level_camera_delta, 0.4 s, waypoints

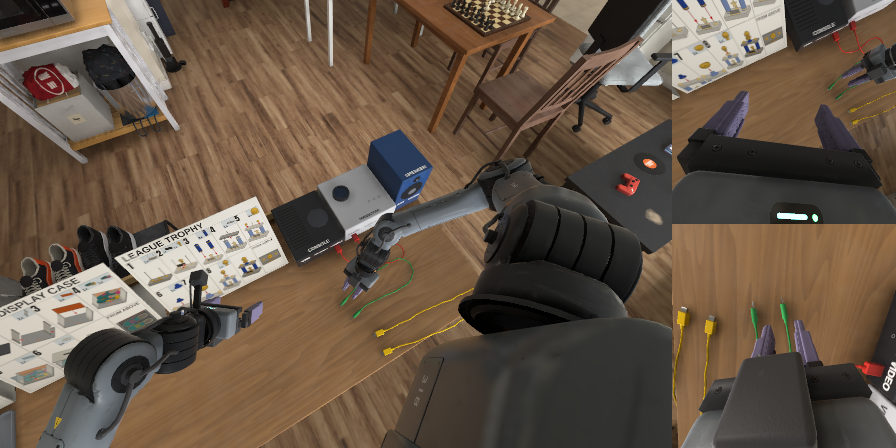R 50 897 200, -28 91 -31, -74 0 67, 31. L -229 644 106, 11 90 41, 99 -7 -12, 94. Base. Camera 981, 0 90 44, 100 0 0

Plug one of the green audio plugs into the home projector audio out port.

R495514493499496500500 L500500500 B500500500
